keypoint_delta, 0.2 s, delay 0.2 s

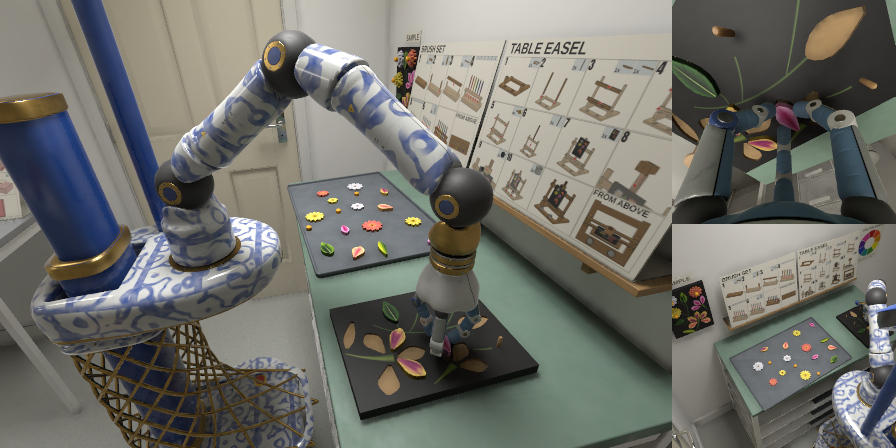R 147 426 367, 0 100 0, 56 0 -83, 24, tips 0 -19 146, 18 10 147, -17 10 146. Base. Camera 470, -3 49 87, 100 6 0

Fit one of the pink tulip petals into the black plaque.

R499508500509501488492501513t500502499i496498498m503499499 B500500500
